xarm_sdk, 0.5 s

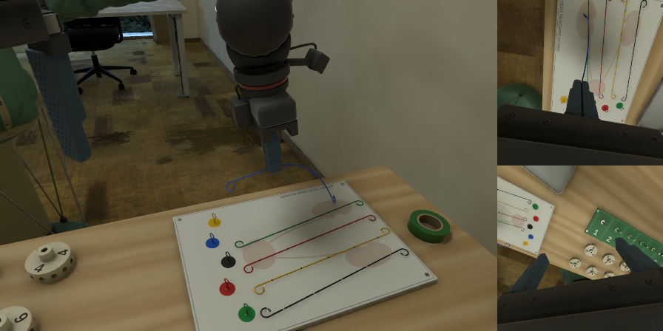R 827 -206 291, 0 0 -100, 0 -100 0, 110. L 859 115 135, 12 11 -99, 71 -70 1, 1. Camera 1032 -250 407, -42 71 -57, 86 52 1
right.set_servo_cartesian([827.0, -206.3, 290.6, 179.9, 0.1, 0.0])
right.set_gripper_position(850)
left.set_servo_cartesian([859.0, 114.6, 135.1, 179.6, -9.3, 45.5])
left.set_gripper_position(5)

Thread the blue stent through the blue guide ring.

right.set_servo_cartesian([827.9, -206.2, 289.7, 179.9, 0.1, 0.0])
left.set_servo_cartesian([872.6, 68.0, 163.1, 187.4, -17.4, 6.5])
left.set_gripper_position(30)
